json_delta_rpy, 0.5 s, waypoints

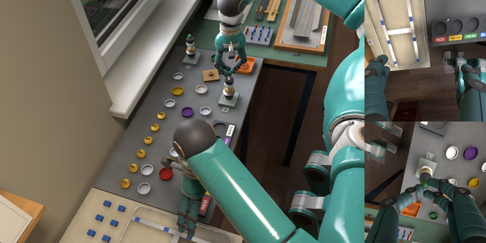R 472 5 146, 0 0 -100, 86 51 0, 2, tips 0 -11 145, 12 12 147, -12 3 144. L 331 460 175, 0 0 -100, 0 -100 0, 126, tips 0 75 145, 12 -74 147, -12 -74 147. Base. Camera 154 717 834, 39 -51 -77, -86 -50 -11

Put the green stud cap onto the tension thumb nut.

{"right": {"position": {"x": 1.0, "y": -1.7, "z": -6.0}, "rotation": {"roll": 0.2, "pitch": -0.1, "yaw": -0.9}, "grip": 0.00, "thumb": {"thumb_x": 0.0, "thumb_y": 5.9, "thumb_z": -2.2}, "index": {"index_x": 0.0, "index_y": -8.7, "index_z": -3.2}, "middle": {"middle_x": 0.0, "middle_y": 0.4, "middle_z": 0.5}}, "left": {"position": {"x": 0.1, "y": 0.0, "z": 0.0}}, "base": {"forward": -0.1, "left": 0.6, "turn_left": 0.0}}
